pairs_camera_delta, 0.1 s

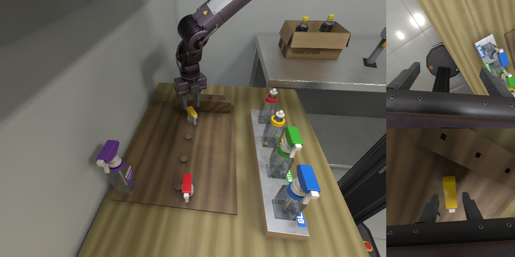R -7 -94 762, 3 71 71, 92 -29 25, 42. L 366 84 157, 2 71 70, -74 -46 49, 110. Base. Camera 562, -2 -71 -70

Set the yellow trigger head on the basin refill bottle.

R: position x=+0 y=+6 z=+5 | L: rotation rx=-0.1 ry=+0.0 rz=+0.0 | base forward=+0 left=+0 turn_left=+0.0
